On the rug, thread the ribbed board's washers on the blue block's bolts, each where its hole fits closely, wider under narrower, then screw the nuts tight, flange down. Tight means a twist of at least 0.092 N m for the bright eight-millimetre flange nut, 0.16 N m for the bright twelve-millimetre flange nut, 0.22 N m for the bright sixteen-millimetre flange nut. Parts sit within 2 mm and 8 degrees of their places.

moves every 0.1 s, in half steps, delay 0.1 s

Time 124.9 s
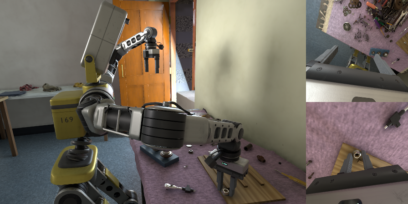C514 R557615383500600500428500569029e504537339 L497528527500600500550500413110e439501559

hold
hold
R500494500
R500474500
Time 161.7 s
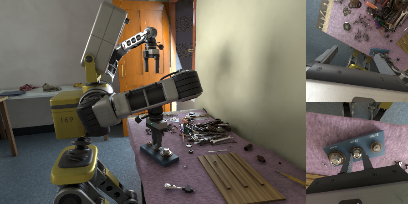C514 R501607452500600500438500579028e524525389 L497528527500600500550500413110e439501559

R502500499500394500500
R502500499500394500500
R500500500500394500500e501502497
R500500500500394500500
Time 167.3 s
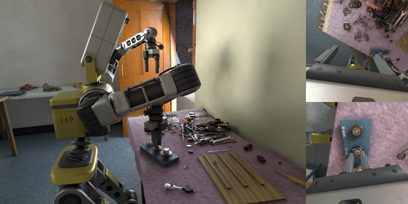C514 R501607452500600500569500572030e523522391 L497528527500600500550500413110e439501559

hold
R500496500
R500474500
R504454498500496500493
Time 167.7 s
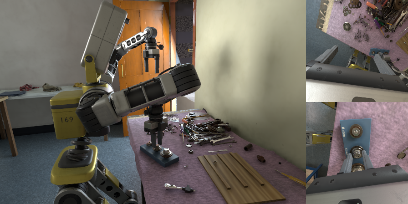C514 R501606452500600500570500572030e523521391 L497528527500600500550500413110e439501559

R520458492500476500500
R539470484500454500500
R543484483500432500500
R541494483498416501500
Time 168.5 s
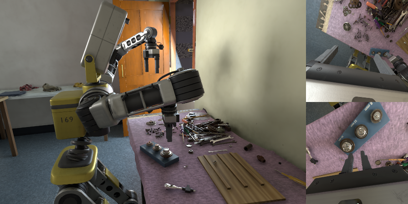C514 R516597446500600500484500599023e522524377 L497528527500600500550500413110e439501559

R550502480500408500500
R550500480500408500500
R552498479499408498500
R552500479499408498500
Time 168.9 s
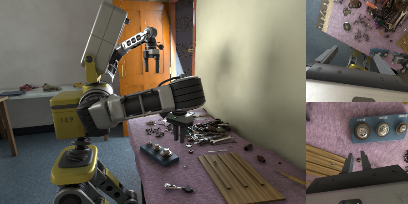C514 R527597441500600500424500565023e522527372 L497528527500600500550500413110e439501559

R556500477500408500500
R559500476500408500500e498512484
R562500477500408500500e498506490
R559502476500408500500
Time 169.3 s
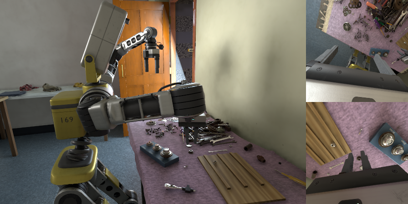C514 R540597436500600500400500502023e521531368 L497528527500600500550500413110e439501559

R556502477500408500500
R552502479500408500500
R544506482500408500500
R541510483500408500500
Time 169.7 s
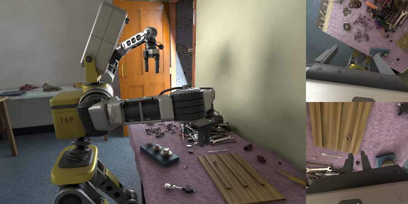C514 R552598431499600500422499437023e521534367 L497528527500600500550500413110e439501559

R543524483502412499500
R544536482502418499500e505518507
R531544487499434498500
R516540496499454498500
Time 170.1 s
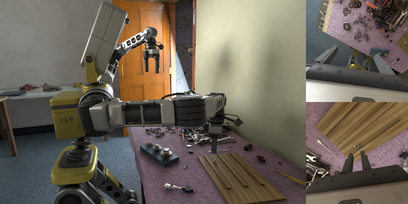C514 R561604427499600500475500403023e522538367 L497528527500600500550500413110e439501559

R506524498500474500500
R502508499
hold
hold
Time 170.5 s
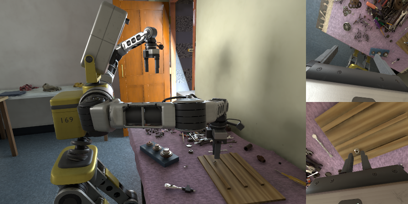C514 R563608427500600500491500400023e523541368 L497528527500600500550500413110e439501559

R500502500500494500500
R500504500500486500500
R498508501500476500500
R498510501500470500500
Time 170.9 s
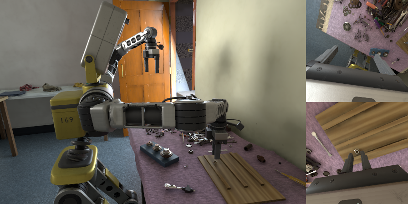C514 R562609427500600500498500400023e523541368 L497528527500600500550500413110e439501559

R498510501500468500500
R498510501500470500500
R498514501500476500500
R500518500500482500500
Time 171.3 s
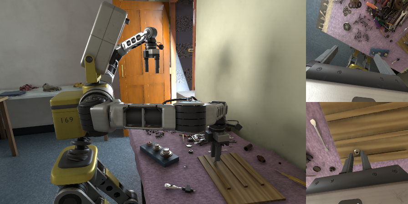C514 R562611427500600500519500402023e523543368 L497528527500600500550500413110e439501559

R500520500
R500520500
R500512500
R500504500500500500477
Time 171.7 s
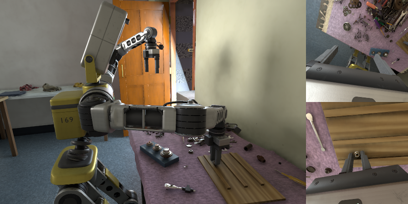C514 R562616427500600500527500404023e523545369 L497528527500600500550500413110e439501559

hold
hold
hold
R500496500
R500476500
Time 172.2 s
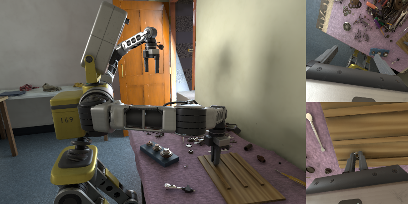C514 R562616427500600500527500404012e523545369 L497528527500600500550500413110e439501559

R498452501
R482432509500498500500
R462426522500492500500
R436444535500468500500
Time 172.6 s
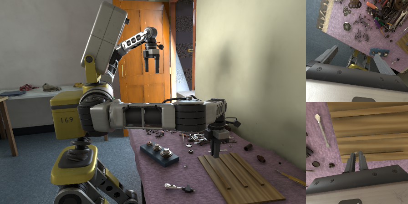C514 R560607428500600500528500404012e523541368 L497528527500600500550500413110e439501559

R417470545500442500500e499474509
R408488550500438500500e503482518
R407496553500444500500
R407500553501446502500
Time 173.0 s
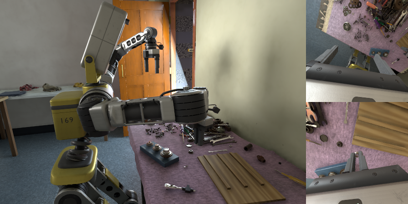C514 R544598437501600500559500419012e522535369 L497528527500600500550500413110e439501559

R404502552499448503500
R404500552501448502500
R407500553500450500500
R407500553500450500500
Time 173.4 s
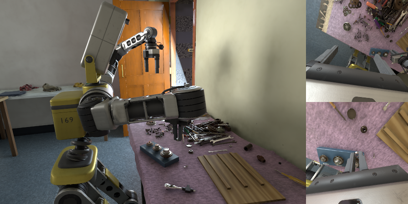C514 R523598449500600500586500450012e525535377 L497528527500600500550500413110e439501559

R407500553501448502500
R412504549501444502500
R419508544500444500500e499498572
R438512534500462500500e496498560
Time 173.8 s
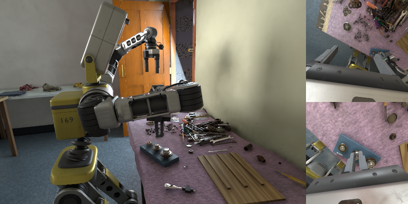C514 R502598461500600500599500488012e526535393 L497528527500600500550500413110e439501559

R460516523500484500500
R481512512501496502500
hold
R500500500
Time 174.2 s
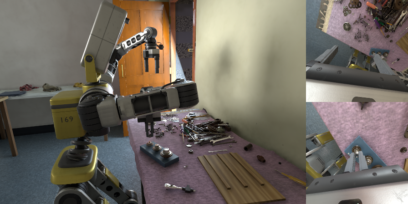C514 R492601466500600500600500507012e525535403 L497528527500600500550500413110e439501559

hold
R499500498500498500500
R498508496500492500500
R498514496500488500500
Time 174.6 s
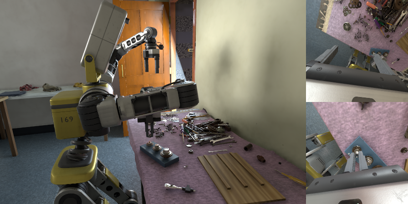C514 R492601466500600500600500507012e525535403 L497528527500600500550500413110e439501559

R500516496500488500500
R500514496500490500500
R498514496500494500500
R499512498
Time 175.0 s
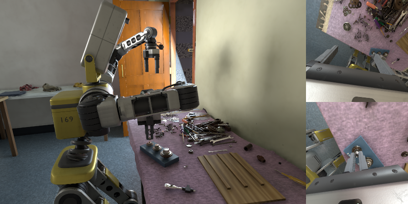C514 R492604465500600500599500516012e526537402 L497528527500600500550500413110e439501559

R500512500
R500512500
hold
hold
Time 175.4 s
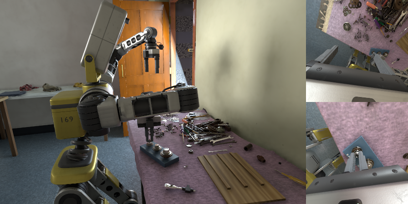C514 R492607465500600500599500517012e526539402 L497528527500600500550500413110e439501559

R500504500500544500500
R500504500500590500500
R500504500500604500500
R500504500500606500500
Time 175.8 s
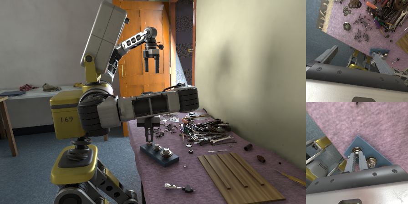C514 R492607465500600500600500494012e526539402 L497528527500600500550500413110e439501559

R500504500500606500500
R500504500500606500500e499496503
R500504500500606500500
R500504500500608500500
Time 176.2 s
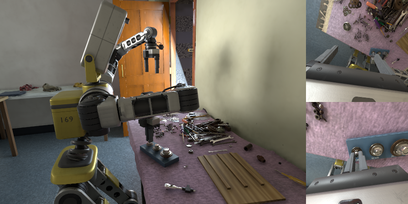C514 R492607465500600500558500418012e526539402 L497528527500600500550500413110e439501559

R500504500500608500500
R500504500500606500500
R500504500500606500500e499496503
R500504500500606500500
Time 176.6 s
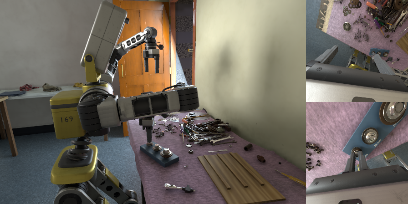C514 R492607465500600500491500400012e526538402 L497528527500600500550500413110e439501559

R500504500500606500500
R500504500500606500500
R500504500500608500500e499496503
R500504500500608500500
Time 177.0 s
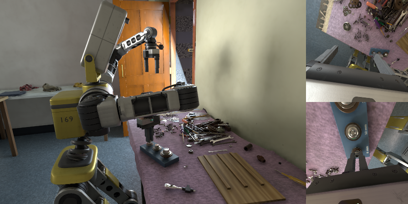C514 R492607465500600500417500445012e526538403 L497528527500600500550500413110e439501559

R500504500500606500500
R500504500500606500500
R500504500500606500500
R500504500500606500500e499494503
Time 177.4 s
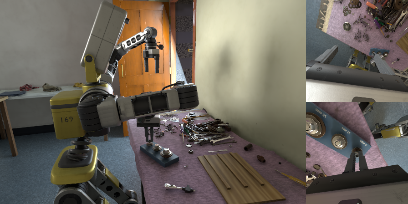C514 R492607465500600500402500522012e525537403 L497528527500600500550500413110e439501559

R500504500500606500500
R500504500500608500500
R500504500500608500500
R500504500500606500500
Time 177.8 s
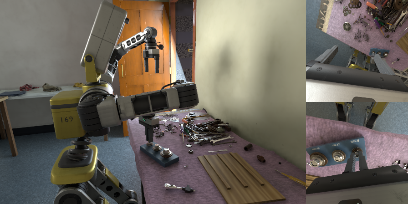C514 R492607465500600500448500585012e525536403 L497528527500600500550500413110e439501559

R500504500500606500500
R500504500500606500500e498490501
R500504500500606500500
R500504500500600500500
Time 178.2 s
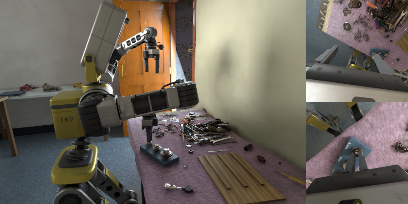C514 R492607465500600500525500597012e525535403 L497528527500600500550500413110e439501559

R500504500500564500500
hold
hold
hold
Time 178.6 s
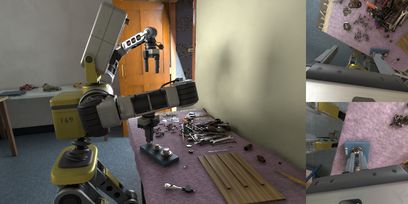C514 R492607465500600500566500575012e525534403 L497528527500600500550500413110e439501559

R500504500500500500510
R500504500500500500509
hold
hold
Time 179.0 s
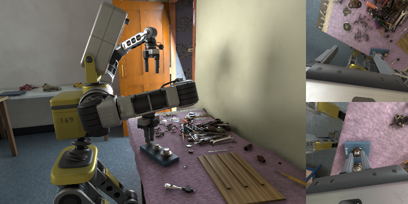C514 R492608465500600500566500575022e525534403 L497528527500600500550500413110e439501559

R500500500500476500500
R500500500500434500500
R500500500500406500500
R500500500500396500500
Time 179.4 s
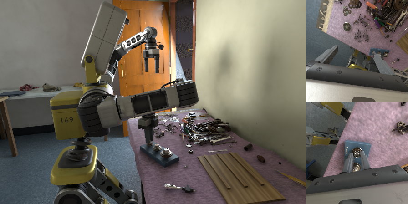C514 R492608465500600500547500588021e525535403 L497528527500600500550500413110e439501559

R500500500500394500500
R500500500500394500500
R500498500500394500500
R500498500500394500500e500496500
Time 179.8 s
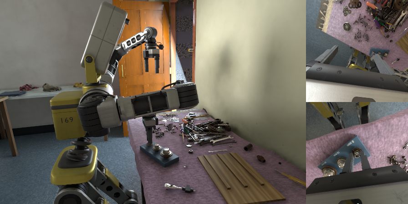C514 R492608465500600500470500595021e525536403 L497528527500600500550500413110e439501559

R500500500500394500500
R500502500500394500500
R500500500501394502500
R500500500501394502500
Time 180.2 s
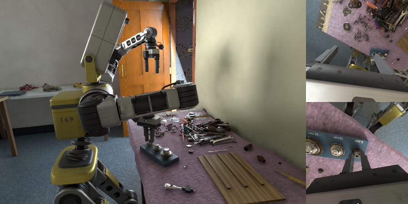C514 R492608465500600500415500553021e525537403 L497528527500600500550500413110e439501559

R500500500500396500500
R500500500500396500500
R500500500500394500500
R500500500500394500500e500496500
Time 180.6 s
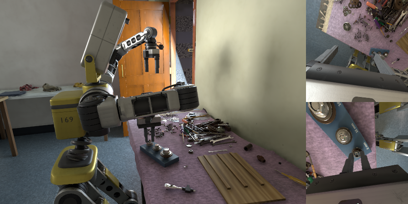C514 R492608465500600500406500466021e526538403 L497528527500600500550500413110e439501559

R500500500500394500500
R500500500500394500500
R500500500500394500500
R500500500500394500500
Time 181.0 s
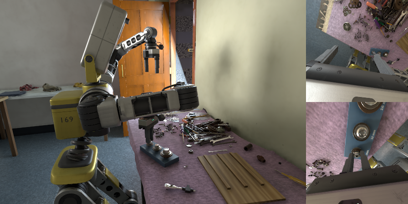C514 R492608465500600500459500409021e526538403 L497528527500600500550500413110e439501559

R500500500500394500500
R500500500500394500500
R500500500500394500500
R500498500500396500500
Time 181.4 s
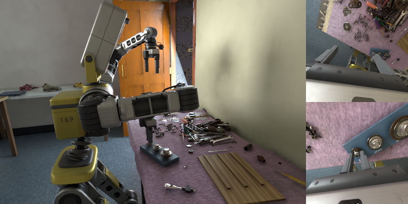C514 R492608465500600500538500408021e526539403 L497528527500600500550500413110e439501559

R500498500500396500500
R500500500500394500500e499498503
R500502500500418500500
R500500500500460500500
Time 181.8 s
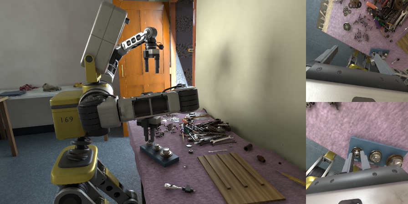C514 R492607465500600500593500463021e526539402 L497528527500600500550500413110e439501559

R500500500
hold
R500500500500502500479
hold
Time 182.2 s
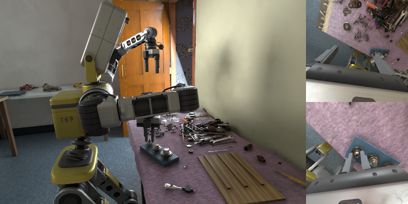C514 R492607465500600500598500480021e526539402 L497528527500600500550500413110e439501559

R500500500
hold
R500500500500524500500
R500500500500566500500
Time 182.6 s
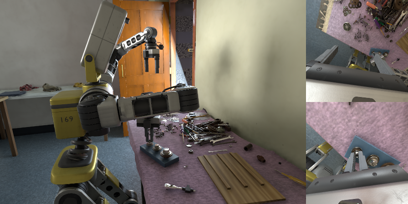C514 R492607465500600500597500477012e526539402 L497528527500600500550500413110e439501559

R500500500500596500500
R500500500500604500500e499496503
R500500500500606500500
R500500500500606500500
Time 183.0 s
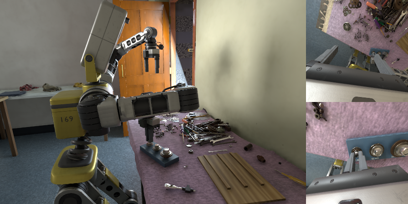C514 R492607465500600500559500419012e526539402 L497528527500600500550500413110e439500559

R500500500500606500500
R500500500500606500500e498494501
R500500500500606500500
R500500500500606500500
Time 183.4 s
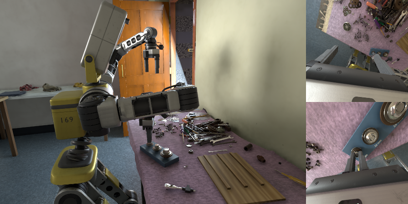C514 R492608465500600500482500402012e526538403 L497529527500600500550500413110e439501559

R500500500500606500500
R500500500500606500500
R500500500500606500500
R500500500500606500500
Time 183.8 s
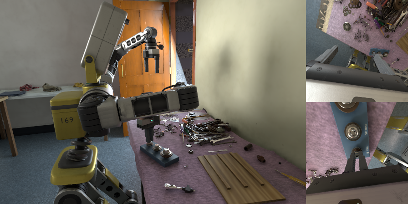C514 R492608465500600500417500445012e525538403 L497528527500600500550500413110e439501559

R500500500500606500500e499492503
R500500500500606500500
R500500500500606500500
R500500500500606500500
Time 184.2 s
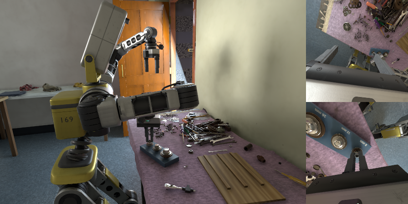C514 R492608465500600500402500522012e525537403 L497528527500600500550500413110e439501559

R500500500500606500500
R500500500500604500500
R500500500500604500500e498490501
R500500500500606500500
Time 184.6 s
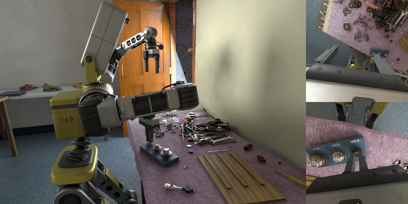C514 R492608465500600500440500580012e525537403 L497528527500600500550500413110e439501559

R500500500500606500500
R500500500500606500500
R500500500500606500500
R500500500500606500500
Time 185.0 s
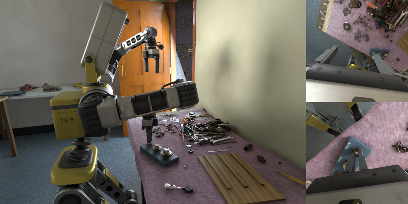C514 R492608465500600500516500599012e525535403 L497528527500600500550500413110e439501559

R500500500500582500500
R500500500500540500500
hold
hold
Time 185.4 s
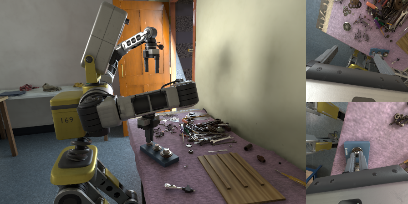C514 R492608465500600500568500574012e525535403 L497528527500600500550500413110e439501559

R500500500500500500510
R500500500500500500509
R500500500500492500500
R500500500500454500500
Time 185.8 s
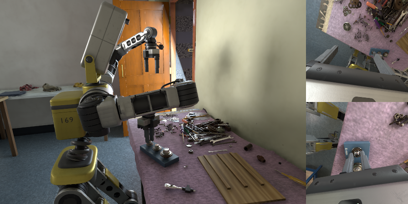C514 R492608465500600500567500574021e525535403 L497528527500600500550500413110e439501559

R500500500500414500500
R500500500500398500500
R500500500500396500500
R500500500500394500500e499496503
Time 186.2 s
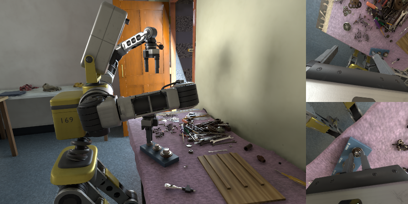C514 R492608465500600500510500599021e525536403 L497528527500600500550500413110e439501559

R500500500500394500500
R501500502500394500500
R500500500500394500500
R500500500500394500500
